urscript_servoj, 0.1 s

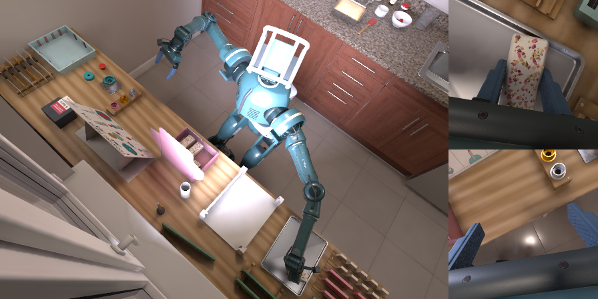R joints 94 100 -66 130 -90 82 31, 373 -397 271, 55 1 -83, 1 -100 0, 110. L joints 74 76 -95 43 -107 75 96, 319 784 35, -25 39 -88, 85 53 -1, 43. Torso joints 371. Base. Camera 781 513 1357, -35 -30 -89, -82 55 14
servoj([1.6334, 1.7369, -1.1592, 2.2726, -1.5709, 1.4316, 0.5435]) # right
rq_move(0) # right
servoj([1.3001, 1.3178, -1.6523, 0.7486, -1.8626, 1.3117, 1.6735]) # left
rq_move(156) # left
set_torso([0.371])
set_base([0.000, 0.000, 0.0000])

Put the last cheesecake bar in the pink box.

servoj([1.6333, 1.7395, -1.1600, 2.2725, -1.5699, 1.4298, 0.5411]) # right
servoj([1.3571, 1.3487, -1.6356, 0.7928, -1.9055, 1.3703, 1.6674]) # left
rq_move(163) # left
